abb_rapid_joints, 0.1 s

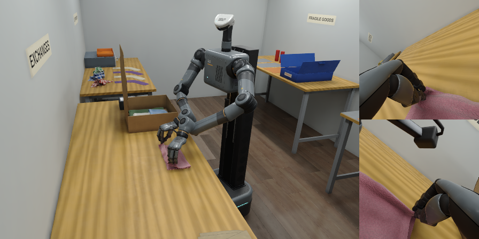R joints 38 7 -76 75 -19 -80 99, 563 91 45, 34 -5 -94, 92 -19 34, 0, tips 14 42 123, 24 50 125, 6 48 123, -13 48 121. L joints 43 61 -82 96 6 -68 117, 614 310 44, 21 15 -97, -79 -56 -26, 0, tips 16 -37 124, 24 -53 126, 6 -53 125, -13 -47 121. Torso joints 717. Base. Camera 1207 1431 860, -45 -79 -41, -87 49 1
T_ROB_R: MoveAbsJ [38.3,7.3,-75.6,74.9,-19.3,-80.0,99.4], vmax, fine, tool0;
T_ROB_R: g_MoveTo 0.0;
T_ROB_R: Set_thumb [14.4,41.9,122.6];
T_ROB_R: Set_index [23.7,50.2,124.8];
T_ROB_R: Set_middle [5.6,48.4,122.9];
T_ROB_R: Set_ring [-12.6,47.6,120.9];
T_ROB_L: MoveAbsJ [43.4,60.7,-81.9,96.3,5.8,-68.2,116.8], vmax, fine, tool0;
T_ROB_L: g_MoveTo 0.0;
T_ROB_L: Set_thumb [16.3,-37.1,124.2];
T_ROB_L: Set_index [24.0,-52.7,125.5];
T_ROB_L: Set_middle [5.6,-53.2,125.0];
T_ROB_L: Set_ring [-12.6,-47.2,121.2];
Set_torso [717.2];
Set_base [0.0,0.0,0.0];

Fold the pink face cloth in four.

T_ROB_R: MoveAbsJ [38.0,7.2,-76.0,73.6,-19.7,-78.8,100.2], vmax, fine, tool0;
T_ROB_R: Set_thumb [22.2,72.9,106.1];
T_ROB_R: Set_index [21.6,28.8,114.3];
T_ROB_R: Set_middle [5.6,42.6,119.7];
T_ROB_R: Set_ring [-12.2,47.5,120.9];
T_ROB_L: MoveAbsJ [43.3,59.2,-82.1,94.5,5.8,-68.3,117.1], vmax, fine, tool0;
T_ROB_L: Set_thumb [21.4,-74.2,105.4];
T_ROB_L: Set_index [22.0,-29.7,114.2];
T_ROB_L: Set_middle [5.6,-41.4,118.8];
T_ROB_L: Set_ring [-13.1,-47.9,121.2];
Set_base [0.1,0.0,0.0];
